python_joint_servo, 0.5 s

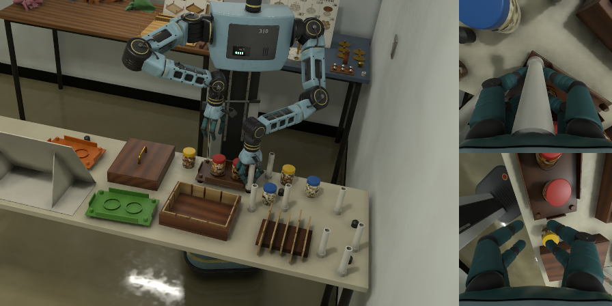R joints 83 53 -115 140 64 -75 125, 271 -149 161, 0 0 -100, 84 -55 0, 35, tips 19 -26 131, 19 25 131, -19 25 131, -19 -25 131. L joints 41 6 -71 76 -140 87 -15, 418 -20 52, 2 0 -100, 21 -98 0, 16, tips 18 16 130, 19 -16 131, -19 -6 128, -19 7 128. Torso joints 800. Base. Camera 1971 -401 1247, -81 16 -56, 13 99 9
right.servo_j([1.453, 0.921, -2.000, 2.440, 1.110, -1.300, 2.179])
right.gripper.move(0.035)
right.move_thumb(0.019, -0.026, 0.131)
right.move_index(0.019, 0.025, 0.131)
right.move_middle(-0.019, 0.025, 0.131)
right.move_ring(-0.019, -0.025, 0.131)
left.servo_j([0.721, 0.111, -1.243, 1.330, -2.452, 1.516, -0.267])
left.gripper.move(0.016)
left.move_thumb(0.018, 0.016, 0.130)
left.move_index(0.019, -0.016, 0.131)
left.move_middle(-0.019, -0.006, 0.128)
left.move_ring(-0.019, 0.007, 0.128)
torso.move(0.800)
base.move(0.000, 0.000, 0.000)

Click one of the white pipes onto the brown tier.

right.servo_j([1.453, 0.921, -2.000, 2.447, 1.107, -1.304, 2.186])
right.move_ring(-0.019, -0.025, 0.132)
left.servo_j([0.729, 0.128, -1.235, 1.376, -2.432, 1.552, -0.254])
left.gripper.move(0.001)
left.move_thumb(0.018, 0.007, 0.128)
left.move_index(0.019, -0.002, 0.126)
left.move_middle(-0.019, -0.003, 0.126)
left.move_ring(-0.019, 0.003, 0.126)
